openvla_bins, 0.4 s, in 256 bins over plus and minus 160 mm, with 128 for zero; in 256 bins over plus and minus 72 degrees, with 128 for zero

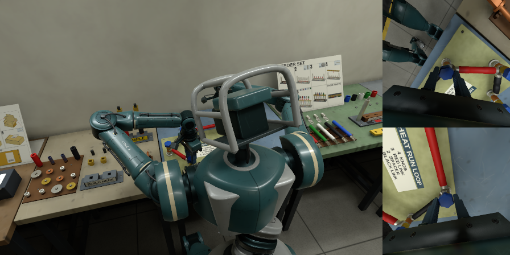R 154 -39 1217, 6 79 62, -27 -58 77, 34. L -1 135 1010, 6 79 62, -56 -48 67, 34. Base. Camera 822, -6 -78 -62

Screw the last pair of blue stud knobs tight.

128 128 128 133 193 179 52 128 128 128 133 194 180 52 128 128 128
